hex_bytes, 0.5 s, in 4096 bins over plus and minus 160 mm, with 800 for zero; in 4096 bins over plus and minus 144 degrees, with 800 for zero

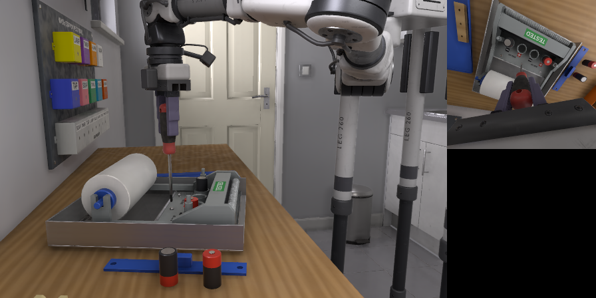R -109 93 712, 0 100 0, 54 0 -84, 31. Base. Camera 278, 0 19 98, 100 1 0

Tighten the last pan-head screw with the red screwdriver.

89B7718007FE8094ADCF6800800800
